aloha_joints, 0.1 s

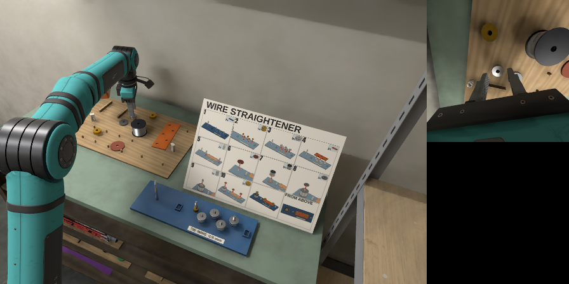R joints 4 28 74 0 78 -99, 929 -59 45, 0 0 -100, -100 -9 0, 41. Camera -41 -347 763, 74 -4 -67, 1 -100 7
[0.067, 0.491, 1.287, -0.004, 1.358, -1.730, 0.37]

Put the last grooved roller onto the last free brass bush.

[0.067, 0.492, 1.294, -0.003, 1.349, -1.731, 0.37]
